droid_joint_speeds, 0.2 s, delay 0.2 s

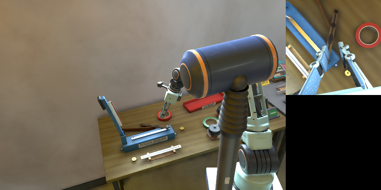R joints -5 29 34 102 3 38 129, 456 360 142, 4 39 -92, 99 -13 -1, 27. Torso joints 243. Base. Camera -522 267 965, 81 16 -57, 10 -99 -13

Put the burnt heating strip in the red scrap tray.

[-0.45, 0.08, -0.35, 0.04, -0.21, -0.12, 0.77, 0.80, 0.000, 0.000, 0.000, 0.00]
